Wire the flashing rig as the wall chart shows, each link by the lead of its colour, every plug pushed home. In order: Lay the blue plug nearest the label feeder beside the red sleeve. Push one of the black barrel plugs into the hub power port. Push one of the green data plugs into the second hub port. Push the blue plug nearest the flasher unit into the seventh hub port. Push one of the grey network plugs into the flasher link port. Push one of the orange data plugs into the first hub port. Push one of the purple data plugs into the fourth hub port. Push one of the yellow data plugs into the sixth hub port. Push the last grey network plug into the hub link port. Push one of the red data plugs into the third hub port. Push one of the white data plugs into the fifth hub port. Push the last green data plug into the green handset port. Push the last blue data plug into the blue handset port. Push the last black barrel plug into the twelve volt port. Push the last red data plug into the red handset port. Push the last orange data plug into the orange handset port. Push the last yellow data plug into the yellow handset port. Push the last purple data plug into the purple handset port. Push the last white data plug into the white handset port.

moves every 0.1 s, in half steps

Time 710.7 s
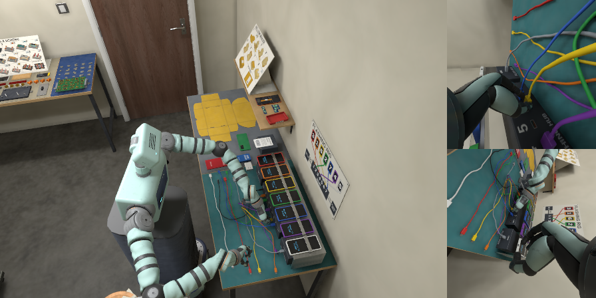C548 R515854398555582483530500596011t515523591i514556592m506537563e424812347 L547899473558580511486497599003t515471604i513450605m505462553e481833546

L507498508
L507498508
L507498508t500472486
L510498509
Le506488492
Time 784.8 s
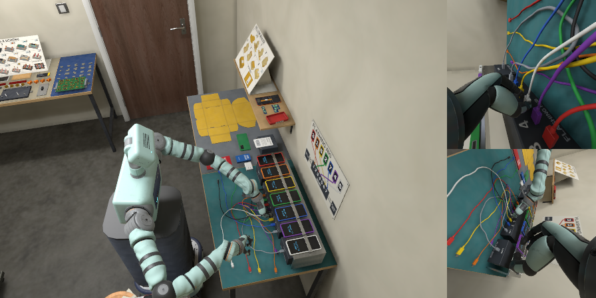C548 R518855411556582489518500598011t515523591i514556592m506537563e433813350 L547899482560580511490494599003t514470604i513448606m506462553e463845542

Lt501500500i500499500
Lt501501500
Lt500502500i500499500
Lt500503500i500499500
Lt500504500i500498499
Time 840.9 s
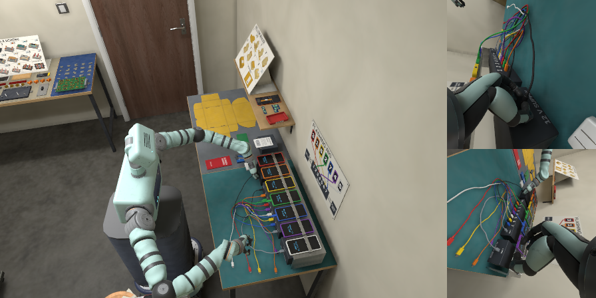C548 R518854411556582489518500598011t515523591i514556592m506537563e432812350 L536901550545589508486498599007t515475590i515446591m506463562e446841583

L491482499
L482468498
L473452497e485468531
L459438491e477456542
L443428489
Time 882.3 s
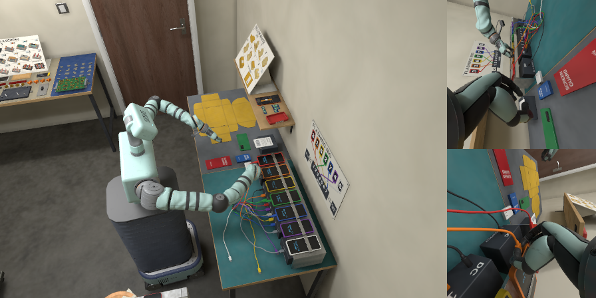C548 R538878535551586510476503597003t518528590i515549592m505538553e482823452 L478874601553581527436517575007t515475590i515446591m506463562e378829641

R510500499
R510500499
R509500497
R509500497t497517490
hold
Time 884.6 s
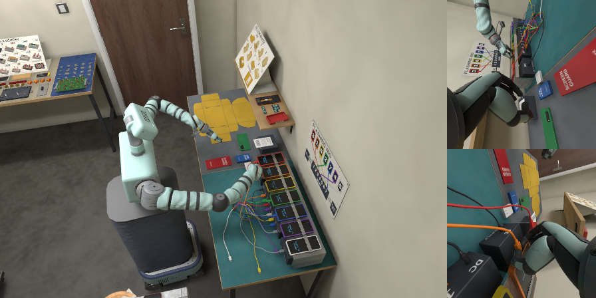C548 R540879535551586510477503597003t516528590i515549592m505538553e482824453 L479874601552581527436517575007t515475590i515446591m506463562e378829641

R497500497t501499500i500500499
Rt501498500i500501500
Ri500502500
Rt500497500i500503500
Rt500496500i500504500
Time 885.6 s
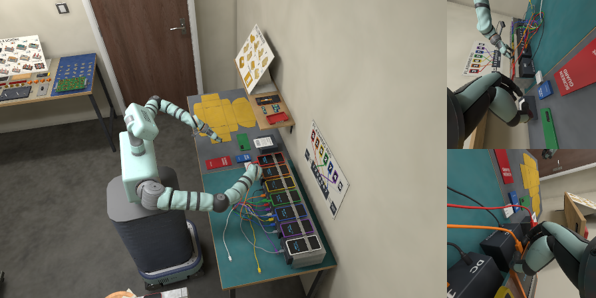C548 R540879535551586510477503597010t515524590i514555592m505538558e482824453 L478874601552581527436517575007t515475590i515446591m506463562e378829641

Rm500499504
Rt499500501m500499503
R496496495502502495500m500499502
R492496494505504490500
R489498493507504489500
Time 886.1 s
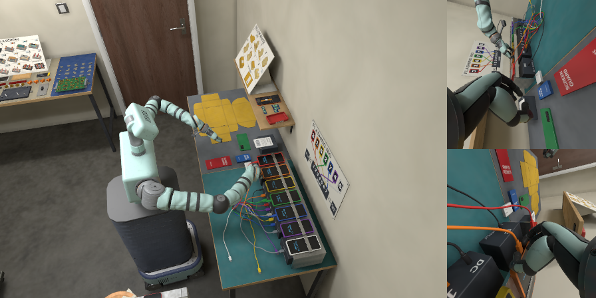C548 R539879535555583511479502598010t515524591i514555592m505536562e482823451 L478874601553581527436517575007t515475590i515446591m506463562e378829641

R487498494507502489500e500490483
R490496495
hold
hold
R497498499t500503500i500497500
Rt500505500i501495500
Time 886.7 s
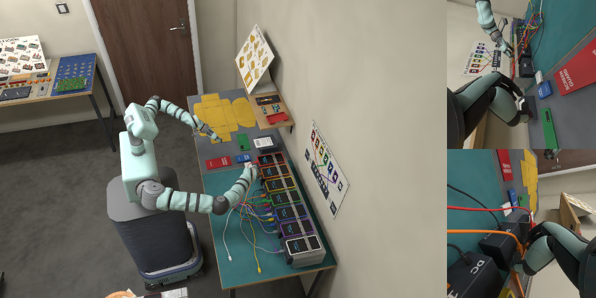C548 R538879535558580512479500598009t515524591i514555592m505536562e482821448 L478875601552581527436517575007t515475590i515446591m506463562e378829641

Ri501495500
Ri501495500
Ri500500499
Rt500498499i500499499
Rt501503497i501493496m500500499
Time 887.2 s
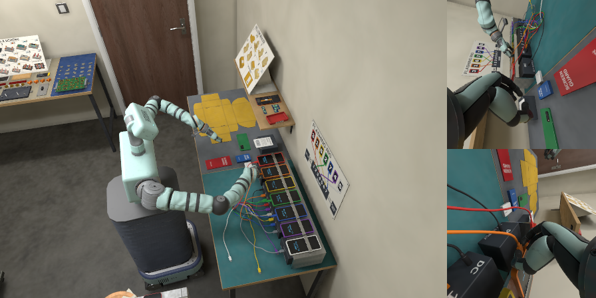C548 R538879535558581512479500598004t515527591i515551592m505536562e482821448 L478874601552581527436517575007t515475590i515446591m506463562e378829641

Rt501510494i502487493m500500497
Rt502515491i504483489
Ri504484490m500500497
Rt502515492i504483490m500500497
hold
Rm500500497
Rt502516491i504483489
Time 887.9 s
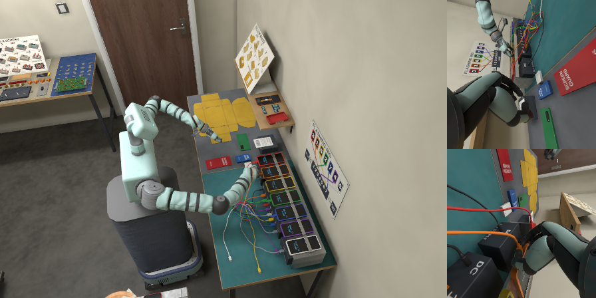C548 R538879535558581512479500598002t515528590i515549592m506536556e482821448 L478874601552581527436517575007t515475590i515446591m506463562e378829641

R501498496
Rm500500498
R503496497497498499500
hold
R506496498m500501499
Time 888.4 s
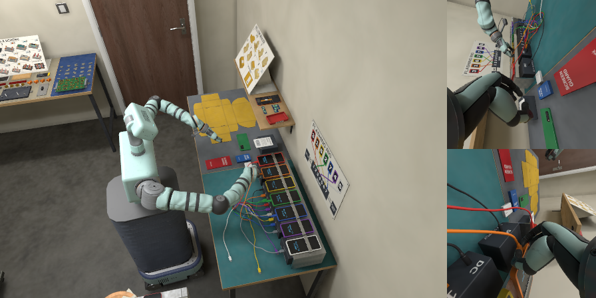C548 R538879535558581512478502598002t515528590i515549592m506536554e482821449 L478874601553581527436517575007t515475590i515446591m506463562e378829641

R508498497499498498500
R508498497497498499500
R508498497
R509498497
R509498497500500500500
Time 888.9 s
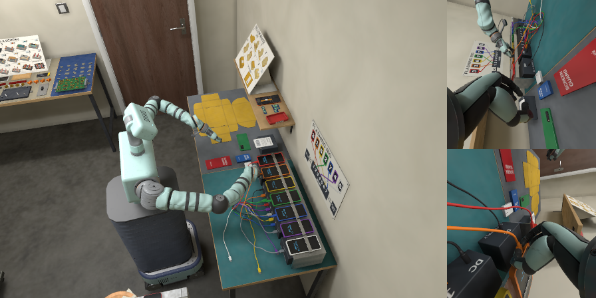C548 R539879535558580512477503597002t517528590i515549592m506537553e482822450 L478874601553581527436517575007t515475590i515446591m506463562e378829641

R512498498
hold
R512498498
R512500498
hold
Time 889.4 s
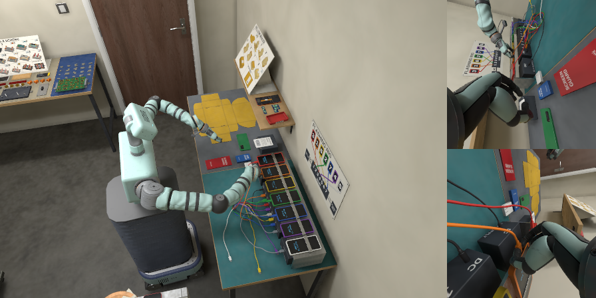C548 R540879535558580512476503597002t518528590i515549592m506537553e482822451 L478874601553581527436517575007t515475590i515446591m506463562e378829641

hold
R509498497
R512498498t498516491
R514498497
Rt499516491
hold
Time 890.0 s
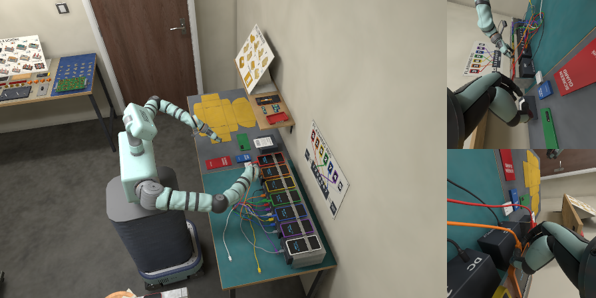C548 R540879535558580512476503597002t518528590i515549591m506537553e482823451 L478874601553581527436517574007t515475590i515446591m506463562e378829641

hold
R507500495
R501500496t499512494i503487493
Rt500504498i501495498
R501500496t500499500i500501500
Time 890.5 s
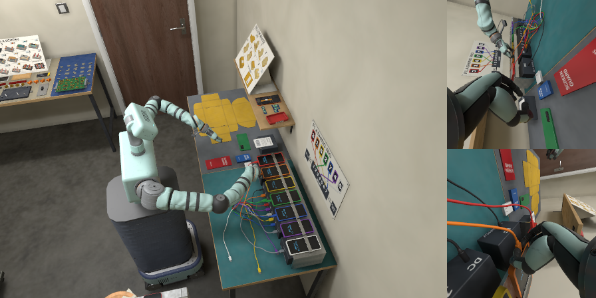C548 R540879535558580512477503597003t518528590i515549592m506537553e482822451 L479875601552581527436517575007t515475590i515446591m506463562e378829641

Rt500498500
R501498496t500497500i500502500
Rt500497501i500502500
Rt500497500i500503500
Rt500499500
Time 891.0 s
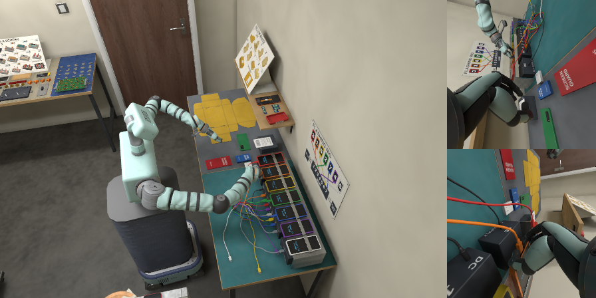C548 R540879535558580511477503597008t518524590i515553592m506537553e482822450 L479874601552581527436517575007t515475590i515446591m506463562e378829641

hold
Rt498500500i499502500m500499503
Rm500500505
Rt497500501m500500505
Rm500500505
Rm500500504
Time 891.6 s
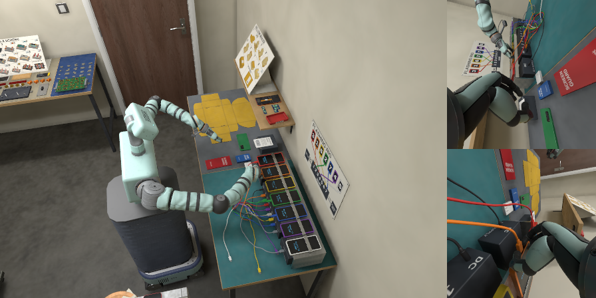C548 R540879535558580511477503597009t515524591i514555592m506537559e482822450 L478874601552581527436517575007t515475590i515446591m506463562e378829641

R493496498503500501500m500500504
R490496497503502503500
R490496495503502503500
R490496495503502503500
R492498496503502501500
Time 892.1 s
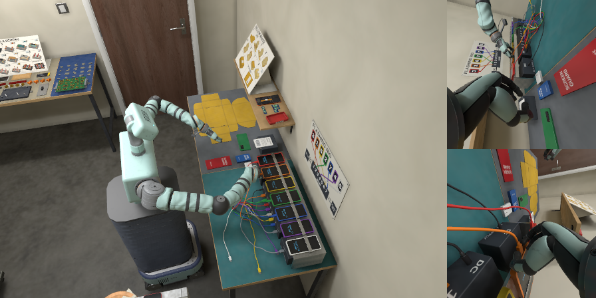C548 R539879535557582513478500598009t515524591i514555592m506537562e482822449 L478874601552581527436517575007t515475590i515446591m506463562e378829641

hold
hold
Rt500502500i501497500
Rt500504500i501495500
Ri501495500
Ri500495500
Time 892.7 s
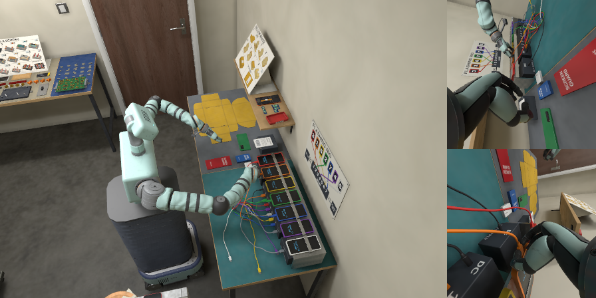C548 R538879535557581513478500598004t515527591i515551592m506537562e482822448 L478874601552581527436517575007t515475590i515446591m506463562e378829641

Rt500502500i500500499
Rt500497499i500499499
Rt500504496i501493496m500500499
Rt501511493i503487493m500500497
Rt502515492i504484490
Rm500500497
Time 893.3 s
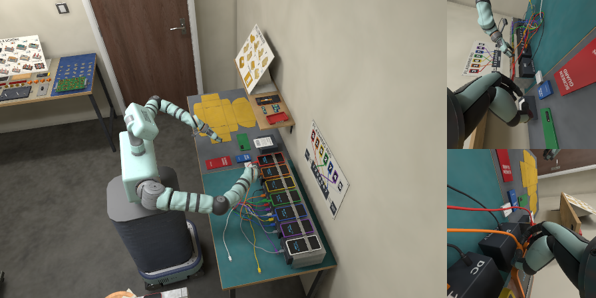C548 R538879535557581513479500598002t515529589i518549591m506537560e482822448 L479874601552581527436517575007t515475590i515446591m506463562e378829641

Rt502515492i501484490m500500497
hold
Rm500500497
hold
R501496497500500500500
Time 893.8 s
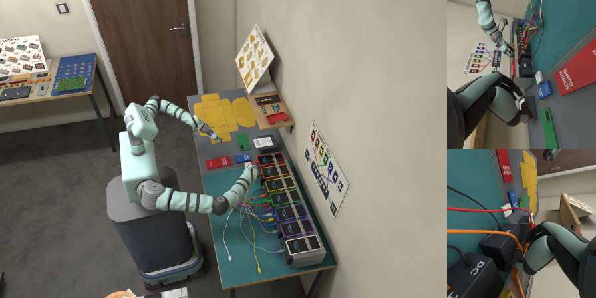C548 R538879535557581513478500598002t514528590i515549592m506537556e482822448 L478874601552581527436517575007t515475590i515446591m506463562e378829641

Ri504483489m500500498
R504496499497500499500
R506496498497498499500
Rm500501498
R506498498498500501500
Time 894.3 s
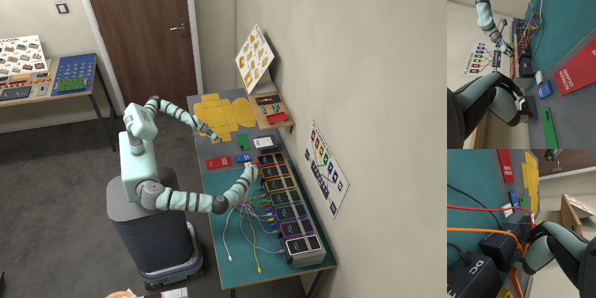C548 R538879535557581512477502597002t516528590i515549592m506538553e482822449 L478874601553581527436517575007t515475590i515446591m506463562e378829641

R508498497
R508498497499500498500
R508498497
R510498499500500500500
hold
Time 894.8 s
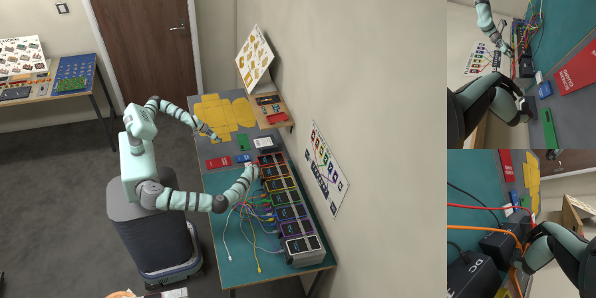C548 R539879535557581511476503597003t518528590i515549592m506538553e482822451 L478874601553581527436517575007t515475590i515446591m506463562e378829641

R512498498
R512498498
R512498498
hold
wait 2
R510500499t497516491
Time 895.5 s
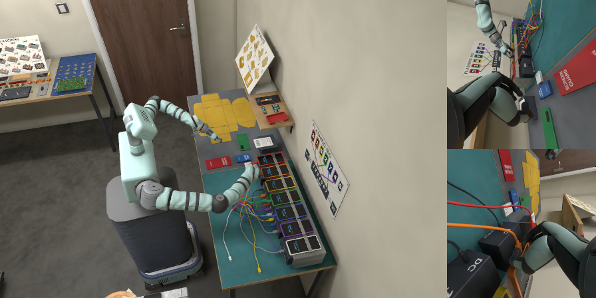C548 R540879535557581511476503597003t519528590i515549591m506538553e482823451 L478874601553581527436517575007t515475590i515446591m506463562e378829641

R512500498
Rt498516491
R515500499
hold
hold
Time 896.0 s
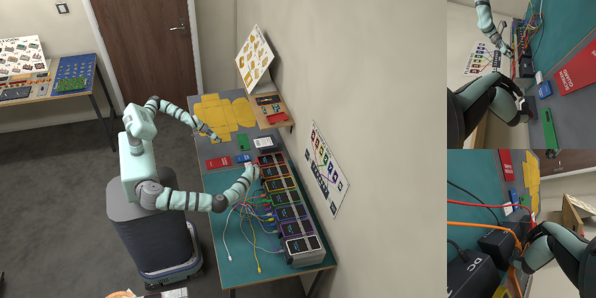C548 R540879535557581511476503597003t519528590i515549591m506538553e481823452 L478874601553581527436517575007t515475590i515446591m506463562e378829641

hold
hold
R505498496
R501498496t498512494i502488493
R499500496t500504498i501495498
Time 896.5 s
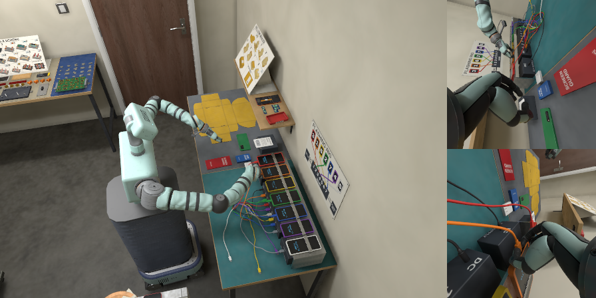C548 R540879535557581511477503597003t519528590i517549592m506538553e482823451 L479875601552581527436517574007t515475590i515446591m506463562e378829641

Rt500499500i499500500
R499498496t500498500i498501499
Rt500497500i499502499
Rt500497501i500502500
Rt500497500i499503500
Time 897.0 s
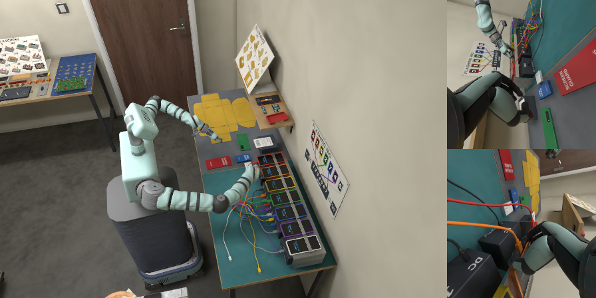C548 R540879535557581511477503597007t519525590i515551591m506538553e482823451 L479875601552581527436517575007t515475590i515446591m506463562e378829641

Rt500499500
Ri500502500m500500501
Rt498500500i500502500m500499504
Rt497500500m500498506
Rt497500501m500499506
Rm500500505
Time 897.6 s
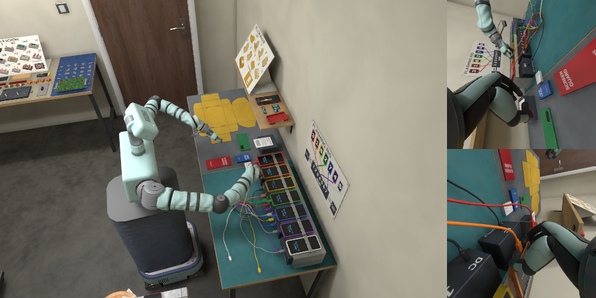C548 R540879535557581511477503597008t516524590i515555591m506536558e482823451 L478874601552581527436517575007t515475590i515446591m506463562e378829641

Rt499500500m500500504
R497492497t499500500
R492486496
R485474495500502500500
R477462495500504500500
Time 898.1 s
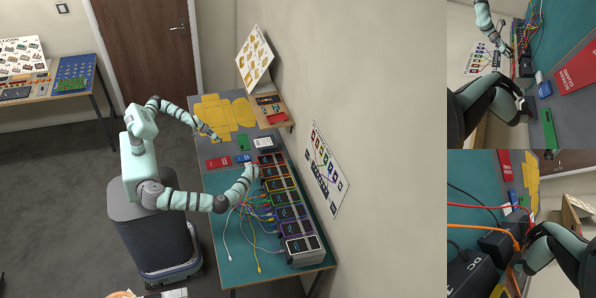C548 R539876535557581511477503597009t515524590i515555591m506536562e482820449 L479874601552581527436517575007t515475590i515446591m506463562e378829641

R467448491500510500500
R458440483500514500500e504436469
R457444469500520500500e499444460
R460456453500524500500t500499500
R469472432500528500500
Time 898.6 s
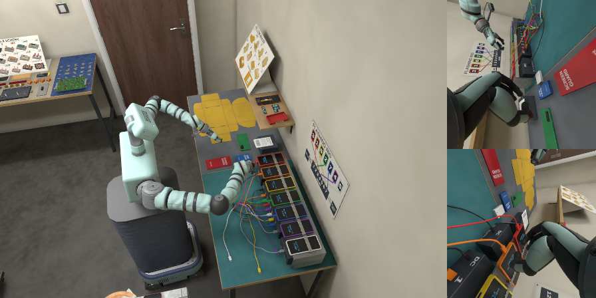C548 R529863528559581502493503600009t515524590i515555591m506536562e482807438 L478874601553581527436517575007t515475590i515446591m506463562e378829641

R480490414500530500500i500501500
R487502405500530500500
R492508399498532501500
R493508396498532501500
R493508396500532500500t500499500
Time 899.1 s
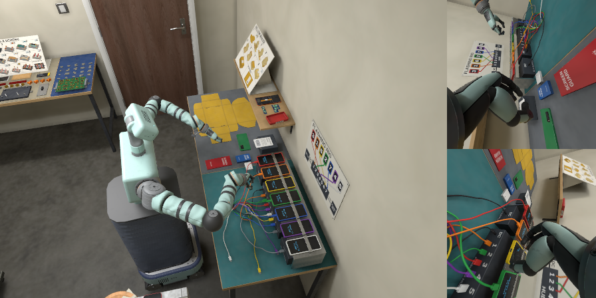C548 R526863502557581485522503597010t515524590i515556591m506536562e475807418 L479874601553581527436517575007t515475590i515446591m506463562e378829641

R493510396499532498500
R493510396497532499500i500501500
R493510396498532501500
R495508396500534500500t500499500
R493508398499534498500e462482460
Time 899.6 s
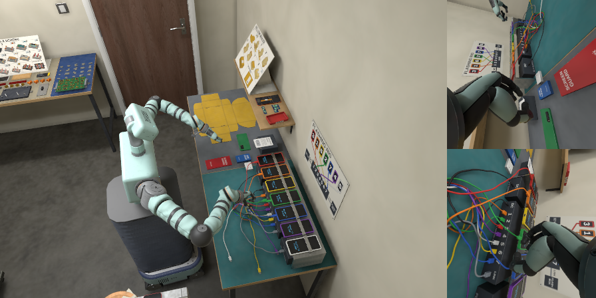C548 R524866473551580468551502586011t515523590i515557591m506536562e463806402 L478874601553581527436517575007t515475590i515446591m506463562e378829641

R494510400497532499500e461486461
R497514401498532501500e462494465
R499520403500532500500e470494475
R504530405499532498500
R511536407499532498500
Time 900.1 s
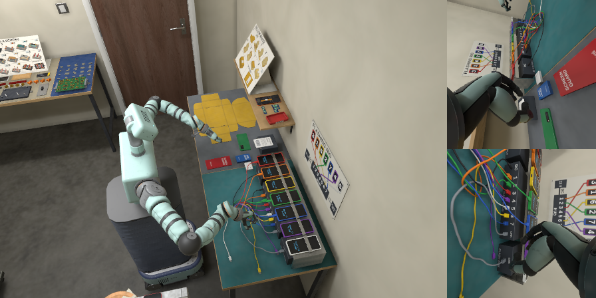C548 R523872445539580454575501567012t515522590i515557591m506536562e453804393 L478875600552581527436517575007t515475590i515446591m506463562e378829641

R515538410499532498500
R515544412499534498500
R516546414499534498500
R516546414497532499500
R514548421500530500500
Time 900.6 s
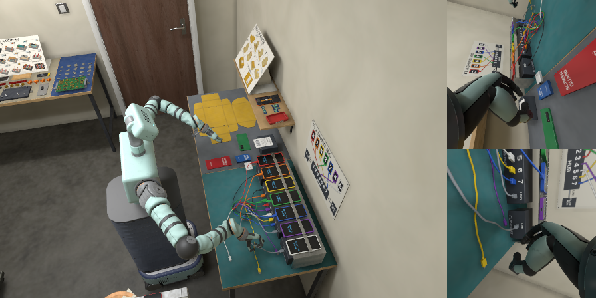C548 R527885420524579444592501540012t515522590i515557591m506536562e451809391 L478874600552581527436517575007t515475590i515446591m506463562e378829641

R512548432500528500500
R510550450499524498500e518532515
R506552468499520498500
R502546487499514498500
R499540498499510498500
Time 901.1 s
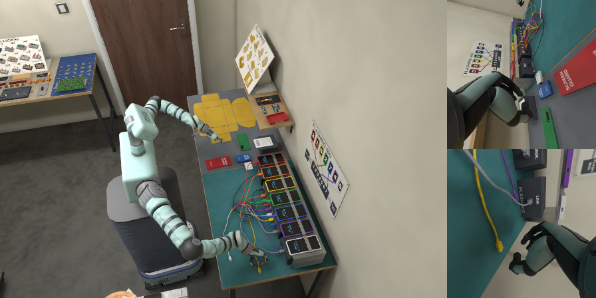C548 R530899407512579440598500520012t515522590i515557591m506536562e454817394 L479874600552581527436517575007t515475590i515446591m506463562e378829641

R499528503500506500500
R498516501
R498506501
hold
hold
hold
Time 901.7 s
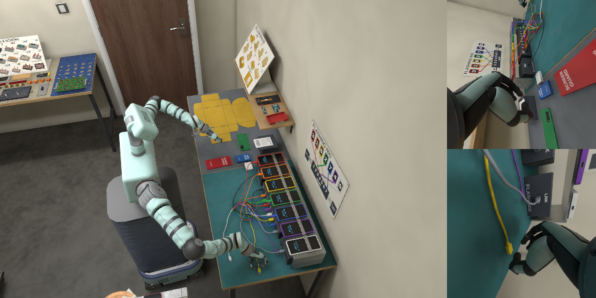C548 R530904407510579440599500517012t515522590i515557591m506536562e456821396 L478874601552581527436517575007t515475590i515446591m506463562e378829641

hold
R499496503
hold
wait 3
Re490518495
Re482530492
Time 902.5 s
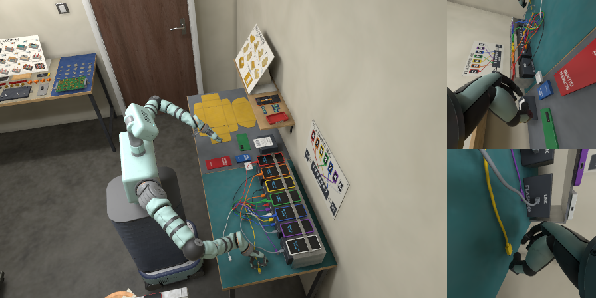C548 R530904408510579440599500517012t515522590i515557591m506536562e455823396 L479874601552581527436517575007t515475590i515446591m506463562e378829641

R498498501e480532492
Re481534494
hold
hold
hold
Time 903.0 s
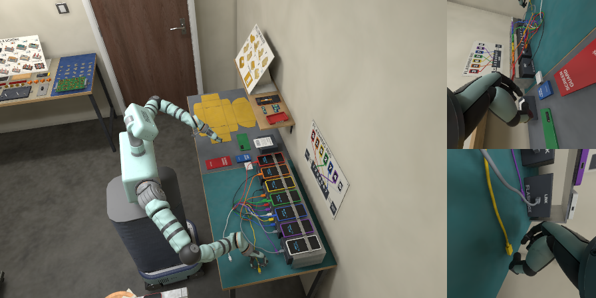C548 R530904408510579440599500517012t515522590i515557591m506536562e451828394 L478874600552581527436517575007t515475590i515446591m506463562e378829641

R499504498
R499514496
R497522497
R497524497
R497518497
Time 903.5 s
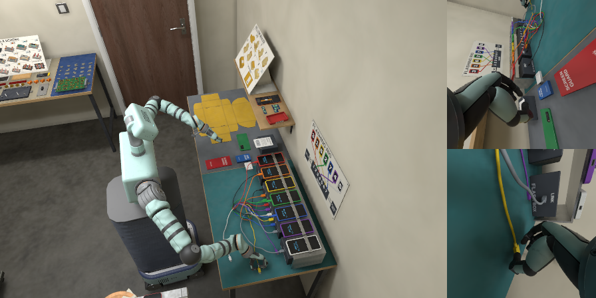C548 R530909407510579440599500517012t515522590i515557591m506536562e451831395 L479874600552581527436517575007t515475590i515446591m506463562e378829641

R499508498499500498500t500503500i500498500
R498502501501500496500t500505500i500496500
R498502501502500493500
Ri500495500
R499500498i500495500
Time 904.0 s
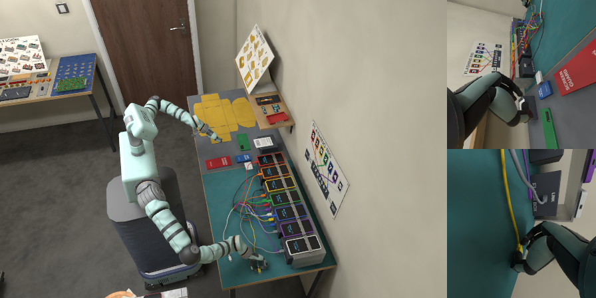C548 R530910407513579440599496517007t513525590i515554591m506536562e451833395 L478874601553581527436517575007t515475590i515446591m506463562e378829641

R497500499
Rt501502500i500495500
Rt501502500i501495500
Rt501502500
Rt501501499i501497498
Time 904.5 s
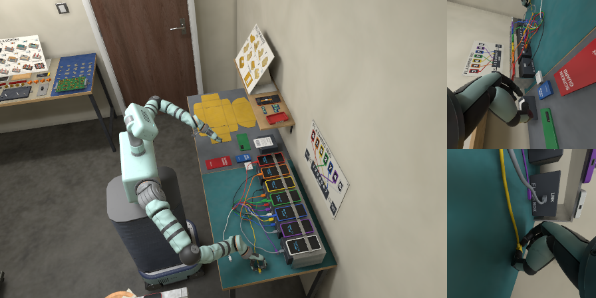C548 R530910407513579440599496517003t514527590i515550592m506536562e451833395 L478874601552581527436517575007t515475590i515446591m506463562e378829641

Rt501507496i502491495m500500498
R496500499t502513492i503486490m500500497
R496496499t502515492i503485491
R496492499t502516491i503484490m500500497
R496484501500498500500t502512494i503487493m500500497
